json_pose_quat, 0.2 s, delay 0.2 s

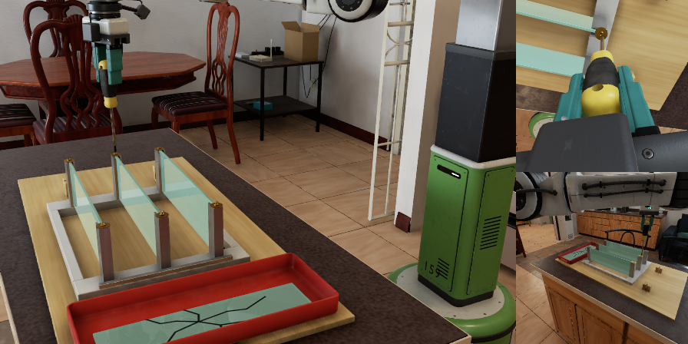R 872 -118 306, 1 0 -100, 42 -91 0, 31. Base. Camera 1110 1123 551, -40 -85 -35, -90 43 1
{"arm": {"position": [0.872, -0.118, 0.306], "rotation": [0.001, -0.977, -0.215, -0.006], "gripper": 0.031}, "base": [0.000, 0.000, 0.000]}

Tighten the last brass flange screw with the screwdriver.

{"arm": {"position": [0.871, -0.117, 0.308], "rotation": [0.004, -0.800, -0.600, -0.006], "gripper": 0.022}}
